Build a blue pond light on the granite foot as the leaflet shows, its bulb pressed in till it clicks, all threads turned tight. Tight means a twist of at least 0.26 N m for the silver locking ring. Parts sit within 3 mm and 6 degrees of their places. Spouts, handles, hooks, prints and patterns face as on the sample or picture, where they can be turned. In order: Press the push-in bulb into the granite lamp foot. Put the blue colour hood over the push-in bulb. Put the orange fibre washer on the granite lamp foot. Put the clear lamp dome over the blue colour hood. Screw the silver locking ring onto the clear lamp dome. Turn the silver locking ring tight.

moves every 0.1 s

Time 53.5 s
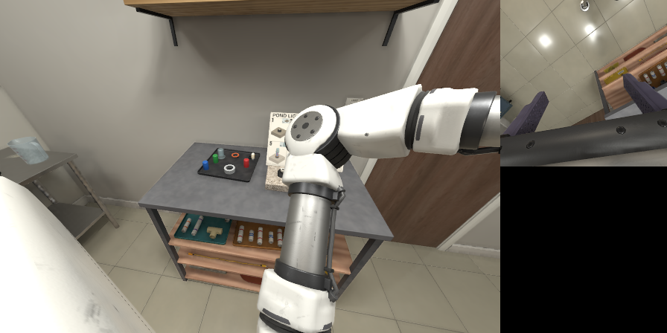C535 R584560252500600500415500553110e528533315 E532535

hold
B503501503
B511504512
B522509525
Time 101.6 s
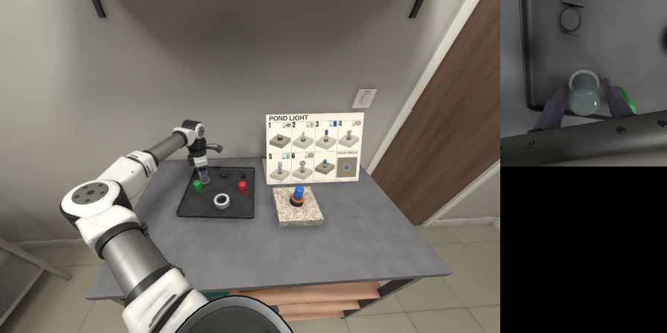C540 R447634388500600500537500407045e425571301 E488540

hold
R500500500500500500497
hold
hold
R500500500500500500496
R500500500500500500508
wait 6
R500494500
R500485500
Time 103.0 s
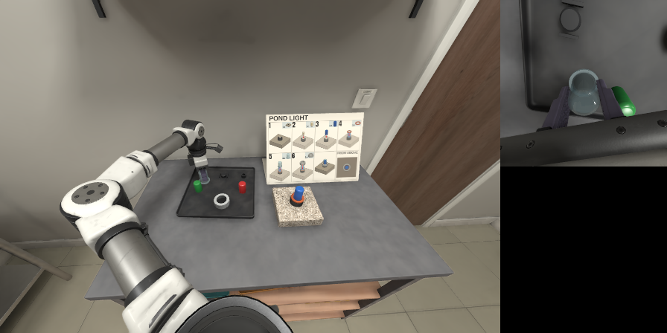C540 R447633388500600500537500407038e425570301 E488540

R500472500
R501462499
R506454497
R513453494
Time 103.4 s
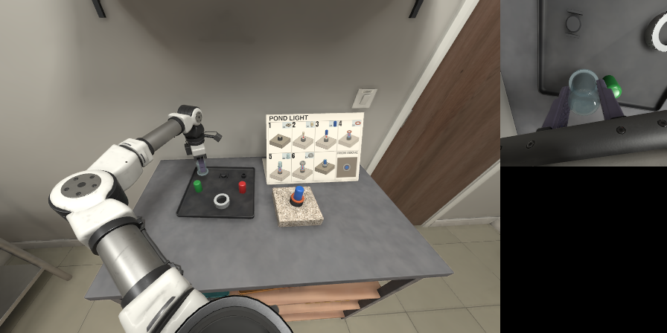C540 R448618388500600500537500407038e426562300 E488540

R526463490500502500500
R538476485500504499500
R545488482500505499500
R547494481500506500500
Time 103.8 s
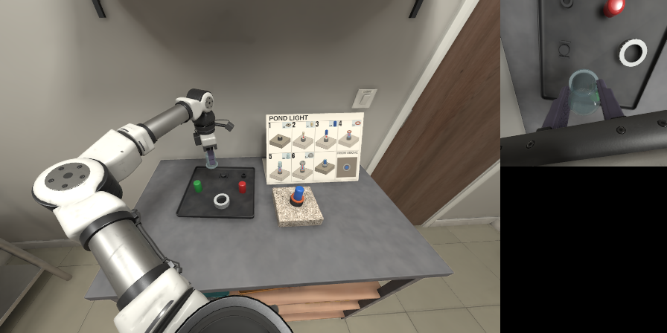C540 R463606382500600500532500405038e427555299 E488540

R549498481499507500500
R549498481499508500500
R549498481500508500500
R549497481500508499500
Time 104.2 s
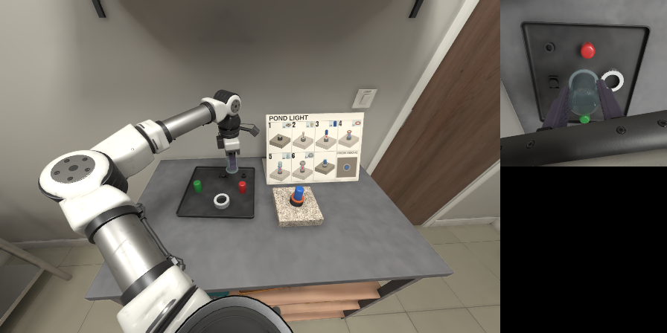C540 R484605374499600500521500402038e430553302 E488540

R548497481500508499500
R548498481500508500500
R549498480500508500500
R549498480499508499500
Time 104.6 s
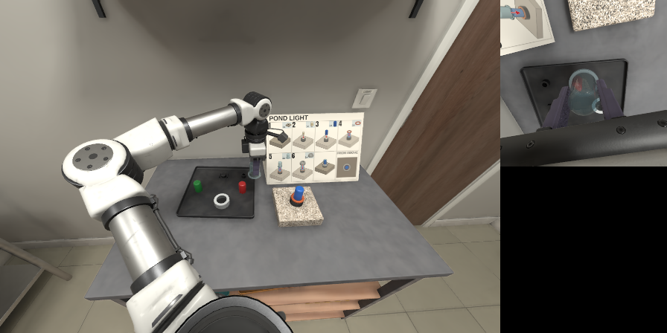C540 R505604365500600500509501400038e437551307 E488540

R548497481499508499500
R548497481500507500500
R549498481500506500500
R548500481500505500500
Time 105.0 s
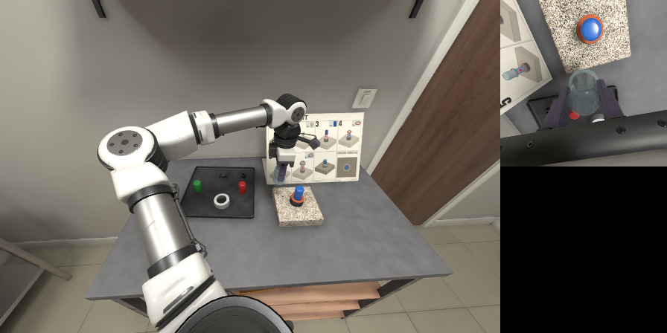C540 R527603357500600500498500400038e447548315 E488540

R541501484500504500500
R533502487
R521502492500501499500
R511501496
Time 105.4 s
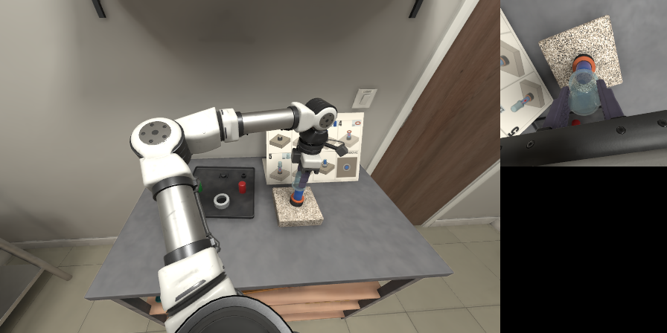C540 R541603351500600500494500400038e457547320 E488540

hold
R501500500
R500500500
hold
R500501500
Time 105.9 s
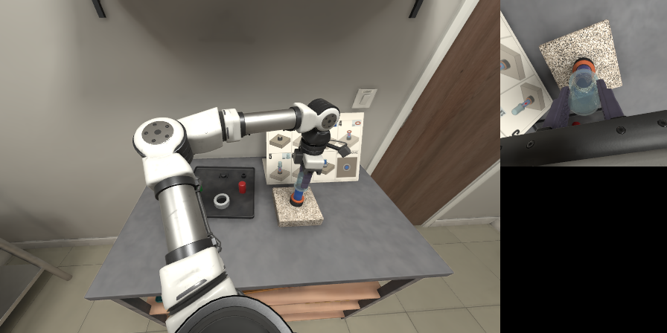C540 R542603351500600500494500400038e457547320 E488540

R499506500
R499511500
R499517501
R500522501
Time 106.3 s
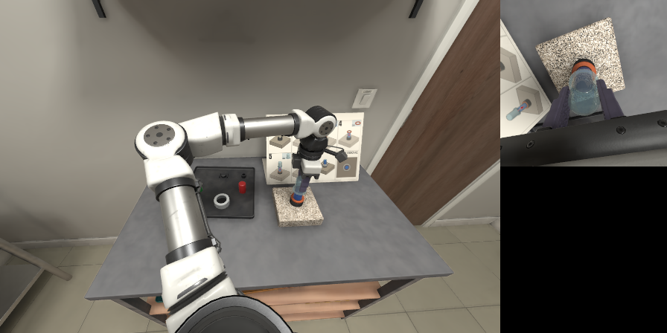C540 R542609351500600500494500400038e457549321 E488540

R501523500
R500520500
R500515500
R500510500
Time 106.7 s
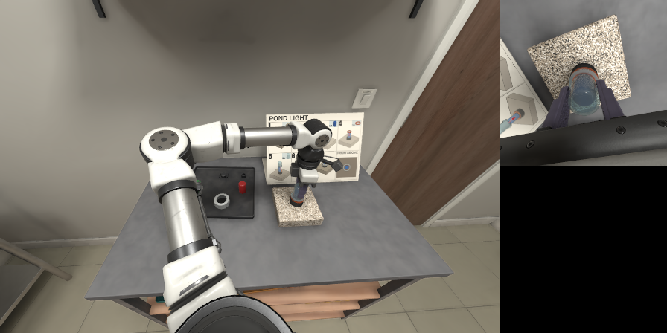C540 R542617351500600500494500400038e457553322 E488540

hold
R500502500
hold
hold
R500500500
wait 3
R500500500500500500519
hold
hold
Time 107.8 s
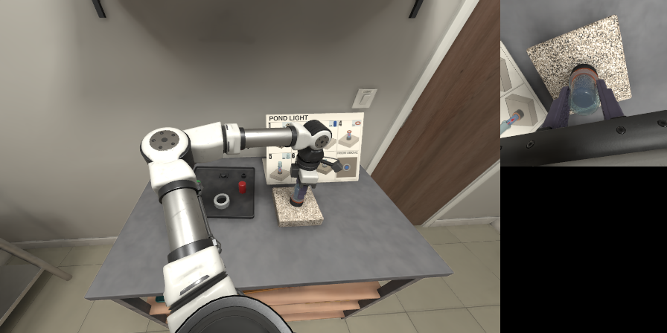C540 R542618351500600500494500400039e457554322 E488540

hold
hold
hold
R500498500
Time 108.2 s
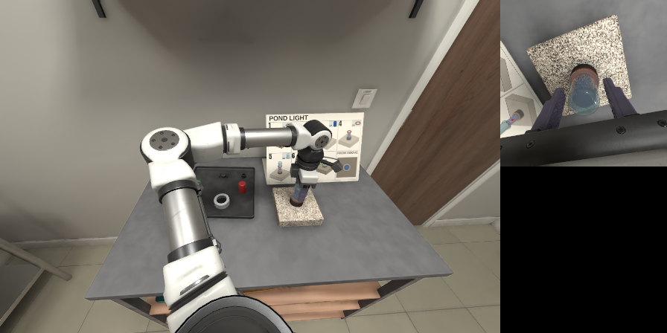C540 R542618351500600500494500400057e457554322 E488540

R500493500
R499483500500499500500
R497470500500497500500
R488466500500492500500e491497494
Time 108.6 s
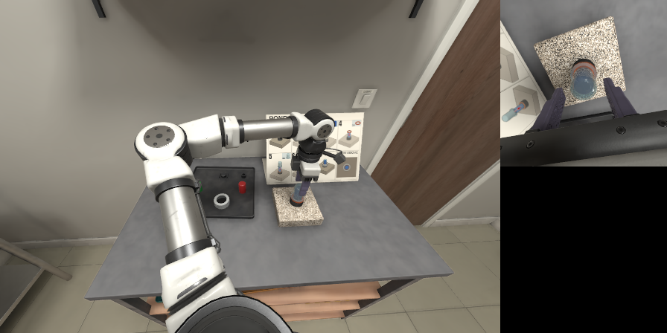C540 R541608351500600500498500400057e456550321 E488540

R470476502500484500500e476506489
R454492505500476500518e466502480
R447503505500468500500
R447509504500463500500
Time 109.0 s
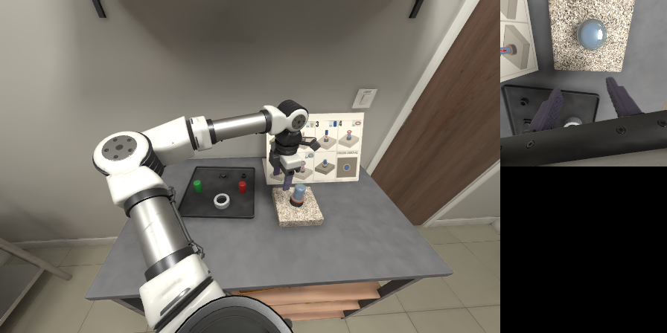C540 R521605352500600500537500407071e443551313 E488540

R448513505499461500500
R449515505499461500500
R449516505500461500500
R449517504500462500500
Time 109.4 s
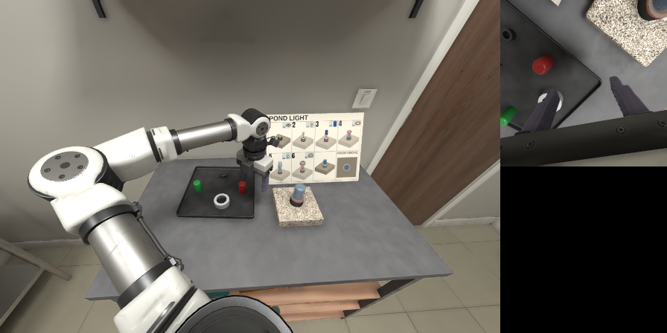C540 R499612354501600500583500444075e430550300 E488540

R450517504500462500500
R450518505500462501500
R452521505500465501500
R458525504500471500500
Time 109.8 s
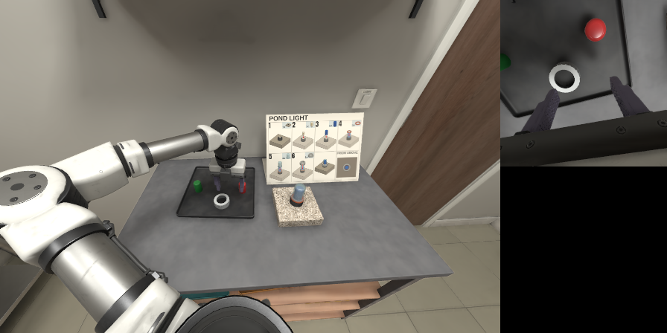C540 R478621356500600500600500495075e421551288 E488540

R470528503500480500500
R482526502500489500500
R491518501
R496510500
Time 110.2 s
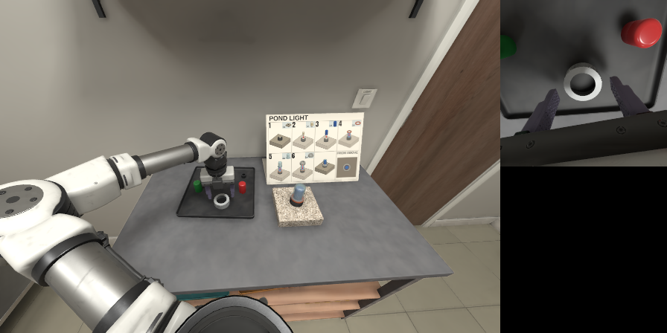C540 R471630357501600500599500510075e418555285 E488540

hold
hold
hold
hold
R501503500
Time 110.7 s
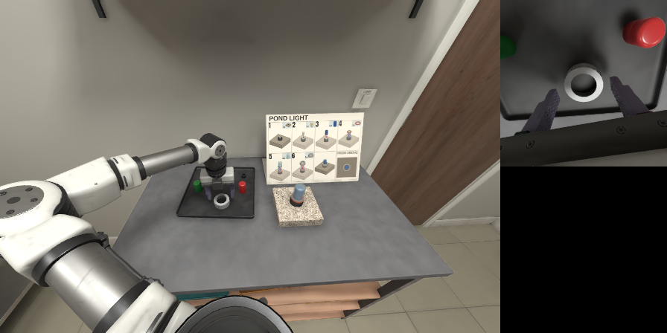C540 R471631357500600500600500510075e418556285 E488540

R501507500
R500513500
R500516500
R500514500
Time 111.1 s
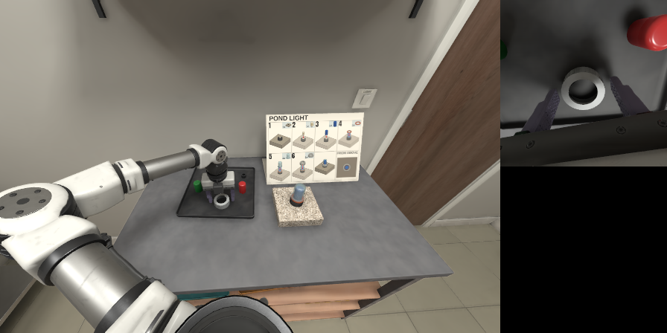C540 R471636357500600500600500509075e418558286 E488540

R500509499
hold
hold
R500500501500500500482
hold
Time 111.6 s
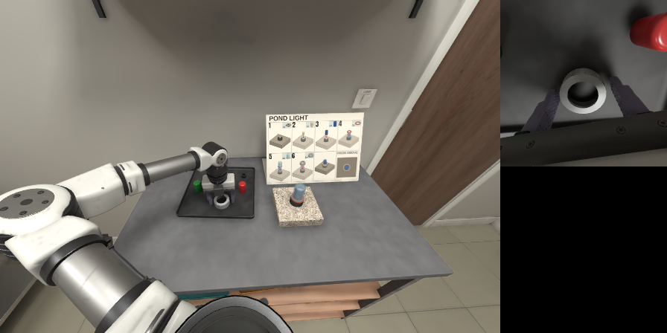C540 R471638356500600500600500509075e418559287 E488540

hold
hold
hold
hold
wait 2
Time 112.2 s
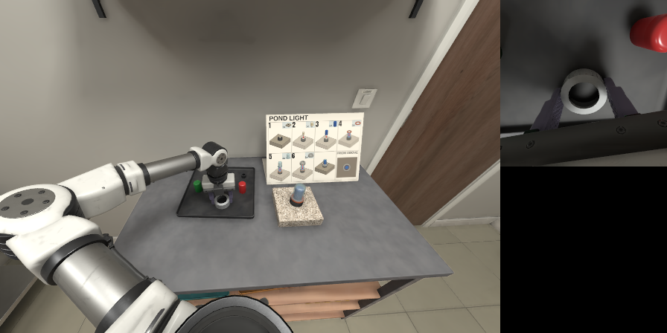C540 R471638357500600500600500509058e418559287 E488540

R500494500
R500487499
R500475499
R500464500
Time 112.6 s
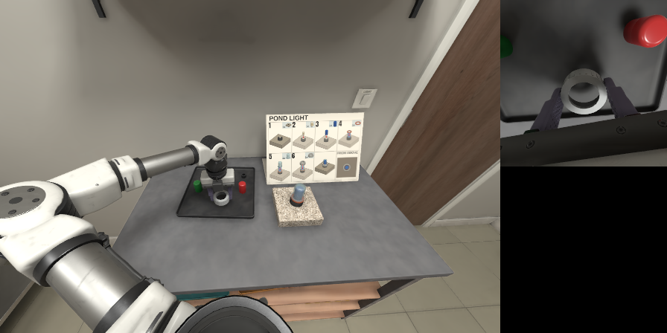C540 R471630356500600500600500510058e418556285 E488540

R502456500500497500500
R506453499500493500500e503488497
R518457498500486500500e504498506
R530466497500478500500e507503515
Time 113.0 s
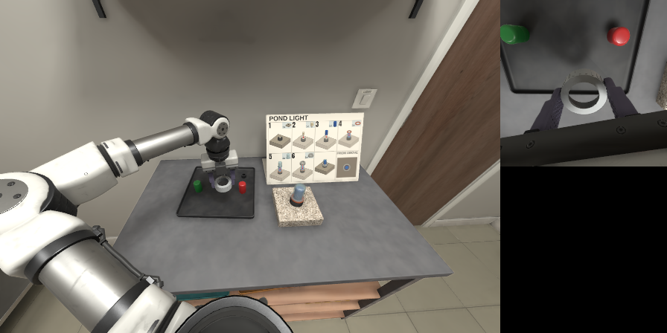C540 R476611356500600500597500525058e420551285 E488540

R541479497500473500500e513497521
R547490496500470500500e517497526
R550495496500469500500e519499528
R550497496500469499500e522497528
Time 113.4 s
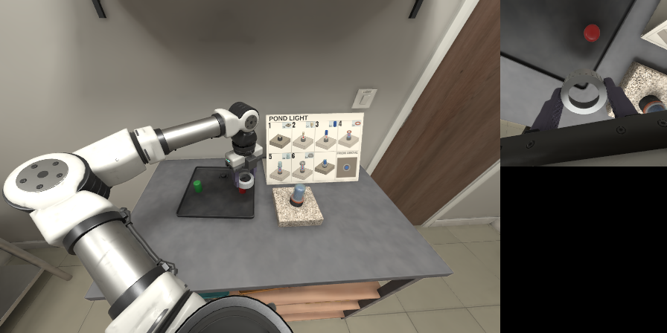C540 R497606355500600500576500565058e426550295 E488540

R550497496500469499500e524502530
R550496495499469500500e527498529
R550496496499469500500e529499529
R550496496500469499500e531501528
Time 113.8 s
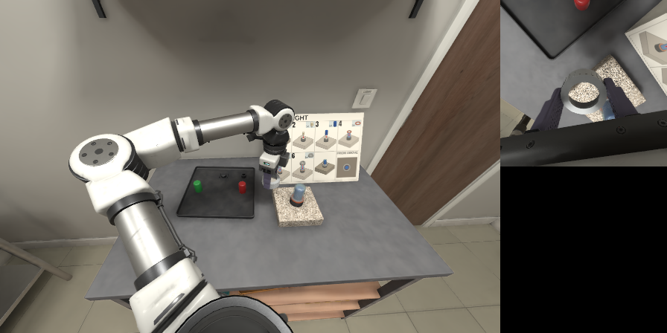C540 R518605353500600500539500592058e438549308 E488540

R550498496500471499500e533497525
R548499496500474500500e535490521
R541501496500481500500
R532502497500488500500
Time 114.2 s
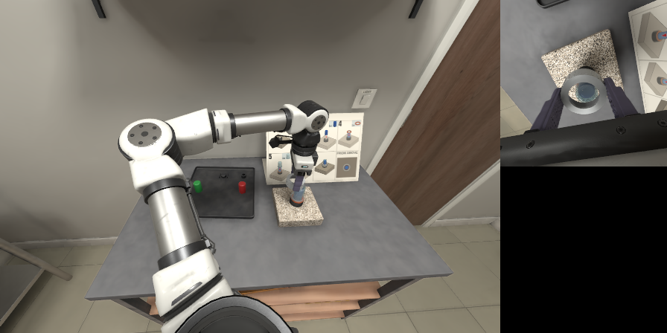C540 R538605351499600500506500600058e453547318 E488540

R520502498
R511501499
R504500500501500499500
hold
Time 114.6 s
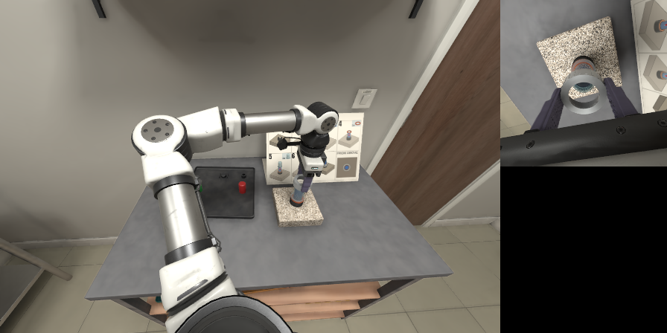C540 R542605351500600500503500600058e458546320 E488540

hold
hold
R499504500
R498510500
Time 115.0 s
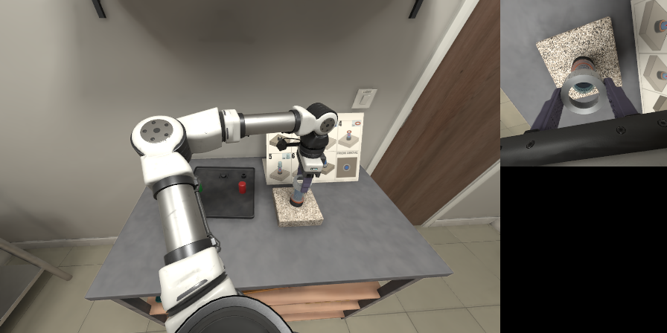C540 R542607351500600500503500600058e457546320 E488540

R499516500
R500520500
R500521500
R500521501
